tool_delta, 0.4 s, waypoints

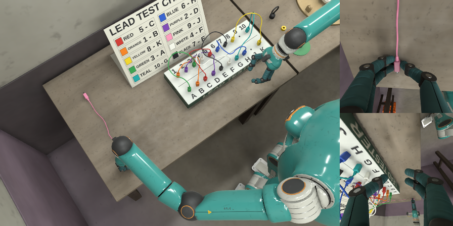R 333 1232 581, -41 90 -15, 34 0 -94, 36, tips 0 -27 146, 12 26 147, -12 26 147. L -168 1333 236, -1 100 -6, 83 5 55, 10, tips 0 16 147, 12 -11 148, -12 -12 148. Base. Camera 1351, 0 95 32, 100 0 0

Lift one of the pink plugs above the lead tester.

R499500500500500500501t500501500i500499500m500500500 L499498505501499500490t500483491i500513493m500513494 B500500500
